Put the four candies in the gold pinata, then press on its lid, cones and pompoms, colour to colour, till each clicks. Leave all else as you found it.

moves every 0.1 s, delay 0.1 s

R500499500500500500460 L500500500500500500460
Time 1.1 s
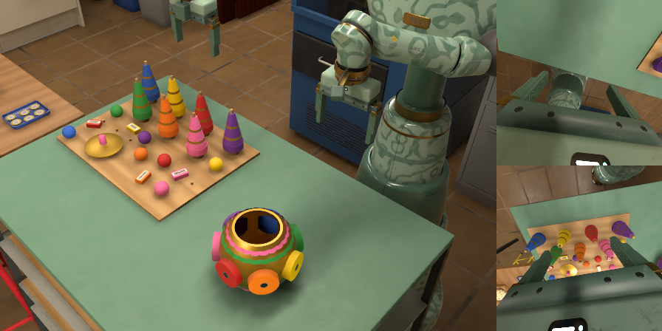C541 R471653532500600499577499437110e496581599 L552669470501600500423500564110e623626474

R499495493499497499460 L503495494501505502460
R496490482498493498460 L507488484503513504460
R492482469497489496461 L511481472505522507465
R490475458496486495500 L515475461506529510500
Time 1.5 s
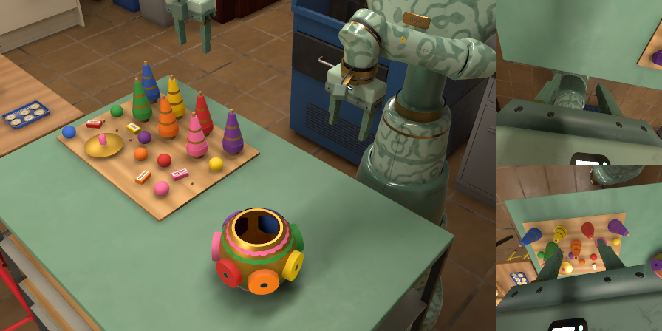C541 R470651529502600498580497441066e495583597 L554667467498600502429497571066e625626472

R489470452496485495500 L518470457506529509500
R489467451496487496500 L519467456504525507500e517488459
R488466453498489498500 L519465457503519503500e517475443
R488464454500491499500 L521462457503512498500e516463436
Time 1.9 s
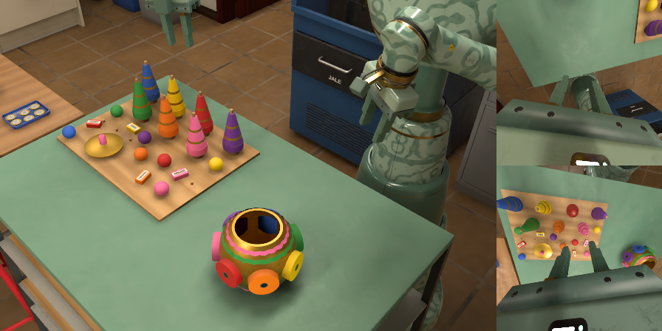C541 R464637507511599493591487461035e491587579 L562653447488598515468482593040e634624456

R488463454502495500500 L522461457503504494500e514453438
R488462455504498502500 L522462457502496492500e512450447
R489463458506501504500 L523462458500487489500e510450456
R488464461507504506500 L524460458499479487500e510445461
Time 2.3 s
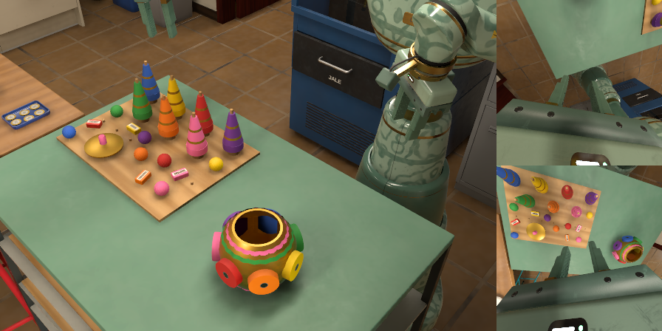C541 R459620487511599498594489467035e489580554 L571636428497598517468482593040e641606430

R490471469507504506500 L523461459498472488500e512443467
R493479478505504505500 L522464460496466489500e512450476
R496488488503503503500 L520468463495462491500
R498495496 L517472466493461494500
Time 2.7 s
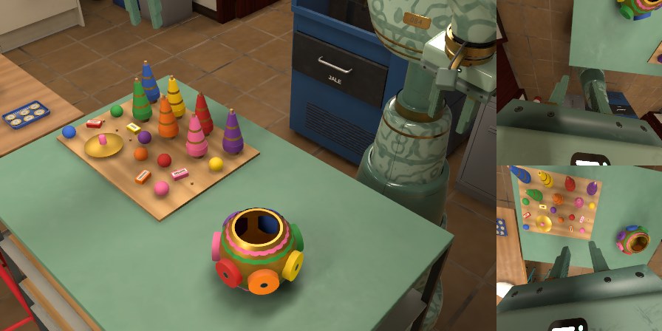C541 R455609474504600507592499462035e493567531 L581620410507599514429495570040e646583416

L515476469492460497500
L513480472493460500500e516482495
L512482474493461502500e515488497
L512484475493464502500
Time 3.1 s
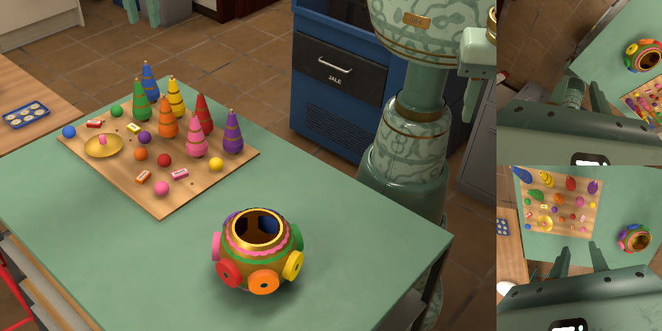C541 R455608474504600508592500462035e494566528 L587610396504600507401503517040e652570412

L509486479495470502500
L506491486497478502500
L504494492498487501500
hold
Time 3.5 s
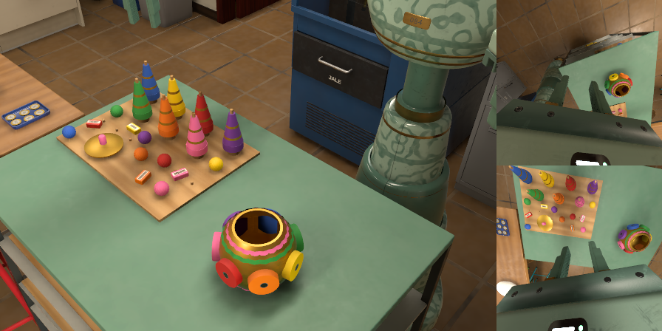C541 R455608474504600508592500461035e494566529 L590605388500600501403500476040e657566411

hold
hold
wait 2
R501499501 L500499502
hold
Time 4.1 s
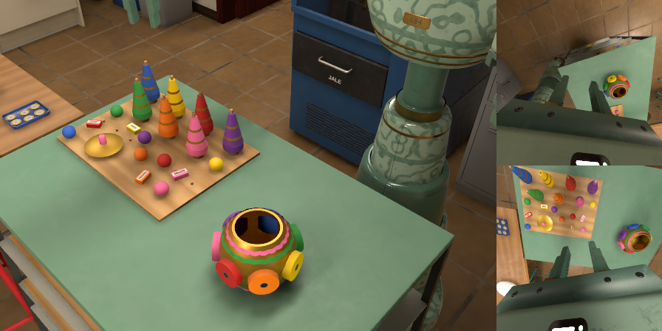C541 R455608474504600507592500461035e494566529 L591605388500600500403500474040e657565411

hold
L501500500
B501500499
B505500497
B510500495
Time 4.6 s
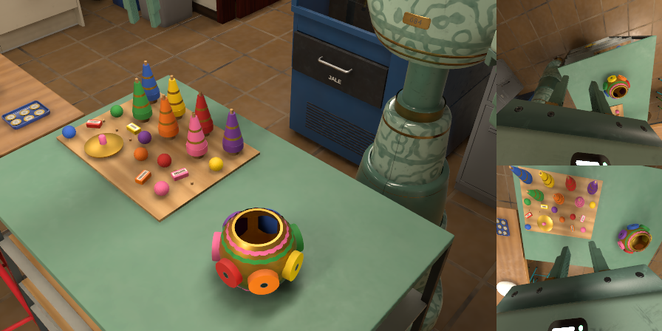C541 R455608474504600507592500461035e494566529 L591605388500600500403500474040e657565411

B515500493
B518499490
B520499489
B522500489
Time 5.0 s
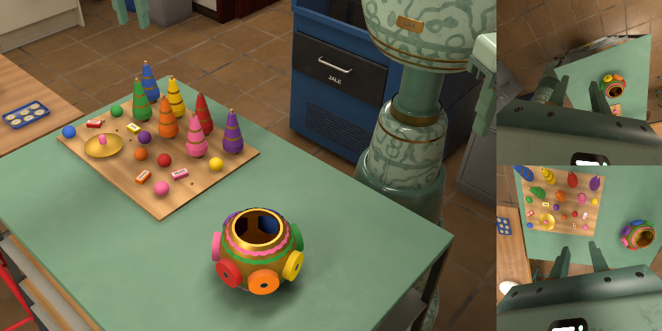C541 R449608473504600507591500459035e490566527 L582605383500600500403500477040e651565406

B522500489
B520499489
B517499491
B513500493
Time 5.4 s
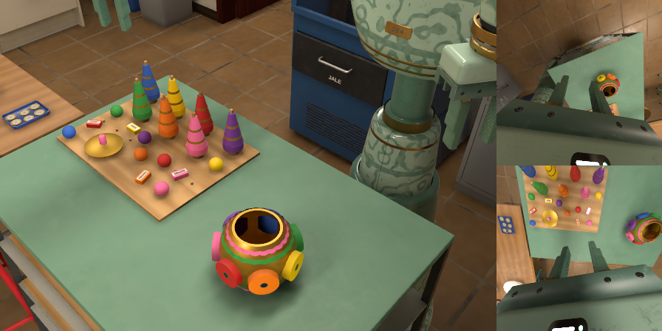C541 R441609471504600507590500456035e484566524 L571605377500600500402501480040e640565398

B509500495
hold
hold
hold
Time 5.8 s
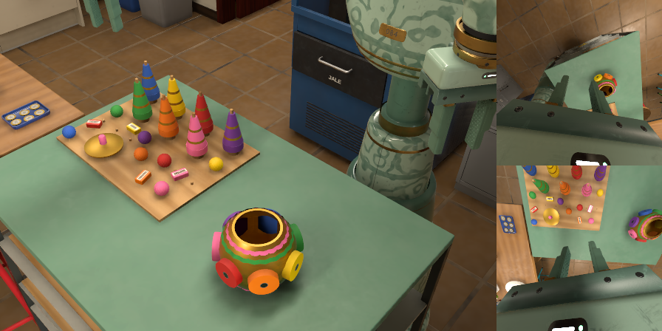C541 R438609471504600507589499455035e481566523 L567605376501600500402501481040e636565394

hold
hold
hold
hold
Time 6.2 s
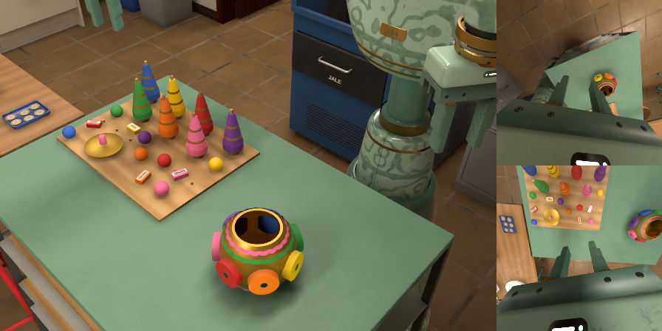C541 R438608471504600507589500455035e481566523 L568605376500600500402500481040e636565394

R501503501e500504500 L501503501e501499499
R501508501e500509500 L501508501e502500499
R500513500e499514500 L500513500e502504498
R500517499e498519500 L499517500e502509498
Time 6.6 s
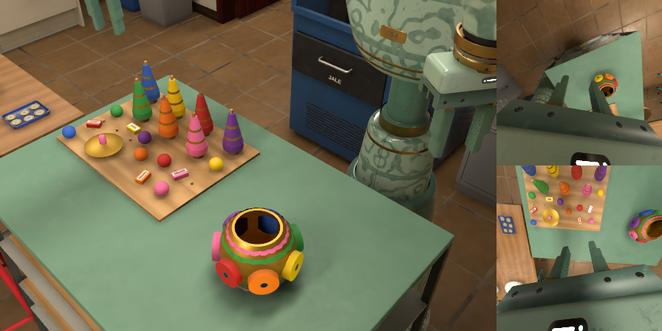C541 R438611471504600507589500455035e481568523 L568608376500600500402500481040e636565394

R500522500e498523501 L500522500e502515498
R500525500e498524501 L500525500e502517499
R500526501e498525501 L501525501e501518499
R500522501e498523501 L501522501e501517499
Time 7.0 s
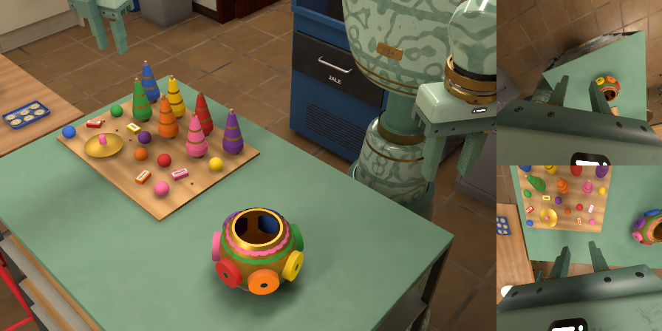C541 R438622471504600507589500455035e480577524 L568618376500600500402500481040e637571393

R501519500e498520501 L500519500e500516499
R501517500e498518501 L500517500e500515499
R500515501e497517501 L500515501e500513498
R500518501e497519502 L501517501e500515498
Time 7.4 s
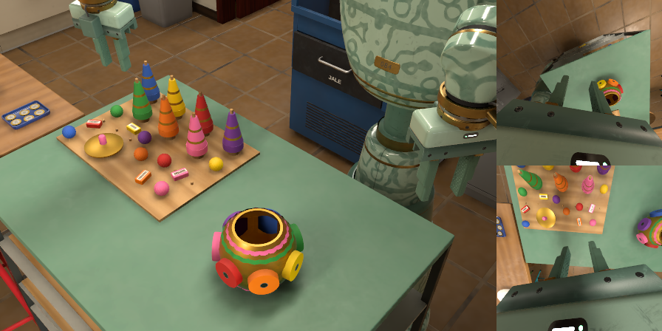C541 R438630471504600507589500455035e480587524 L568627376500600500402500481040e637578393

R500519501e497520502 L501519500e500517498
R501518500e497519501 L500518500e500516498
R501516500e497517501 L500516500e500515498
R500515500e497516501 L501515501e500514498
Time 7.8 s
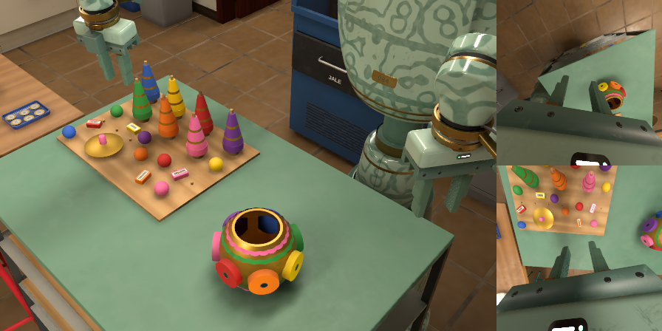C541 R438638471504600507589500455035e478595525 L567635376500600500402500481040e638585392

R500516500e496517501 L501517501e500515498
R500519500e496519502 L500519500e500517498
R500519501e496520502 L500519500e500517498
R501517501e496518502 L500518500e500516498
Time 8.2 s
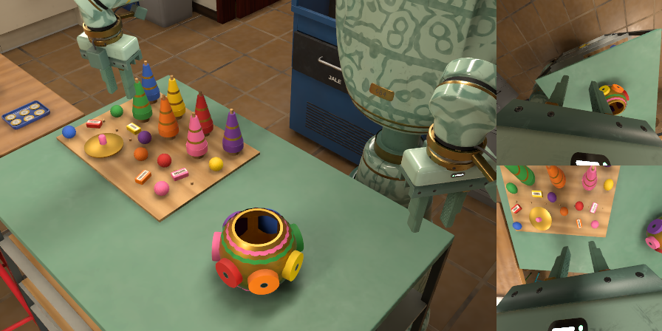C541 R438646471504600507589500455035e477603526 L567643376500600500402500481040e638592391

R501515500e496516502 L501516501e500515498
R500516500e496516502 L501516501e500515497
R500517501e495517502 L500516500e500515497
R501517501e495517503 L500516500e500516497
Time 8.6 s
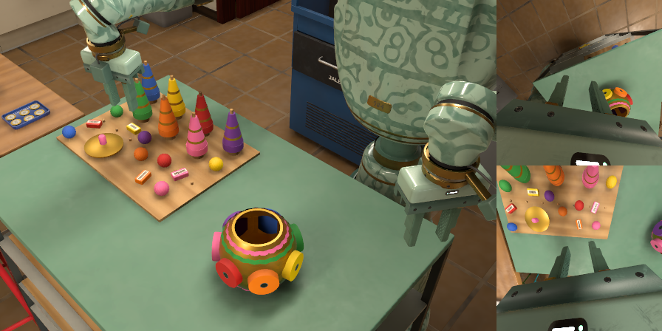C541 R438652471504600507589500455035e475611527 L568649376500600500402500481040e638599390

R501517500e495517502 L500517501e500516497
R500518500e495517502 L500518501e500516497
R500518501e495517503 L501518500e500516497
R501516501e495515503 L501516500e501515497
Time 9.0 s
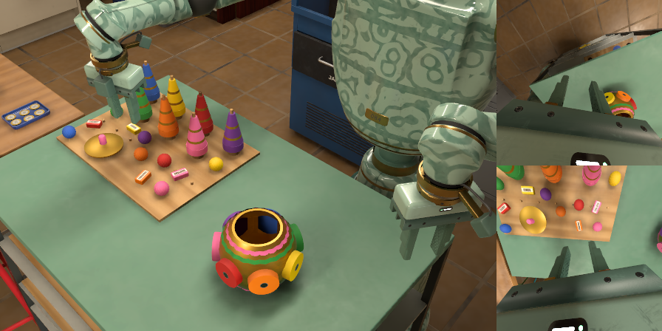C541 R438661471504600507589500455035e473618528 L567658376500600500402500481040e638606389

R501514501e494513503 L501514501e500513497
R501511500e494511503 L501511501e500512497
R500507500e495507503 L500507501e500509497
R500502501 Le501501499
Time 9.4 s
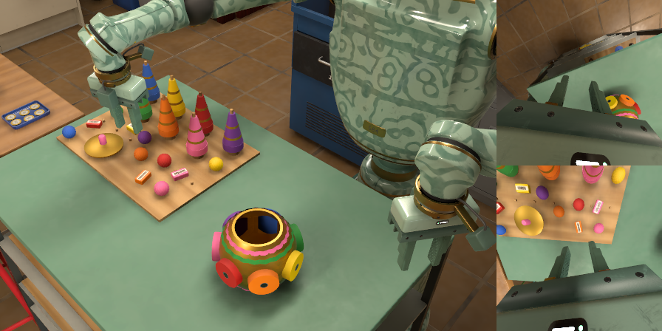C541 R438667471504600507589500455035e471624530 L568663376500600500402500481040e639612388

L501500501
hold
hold
hold
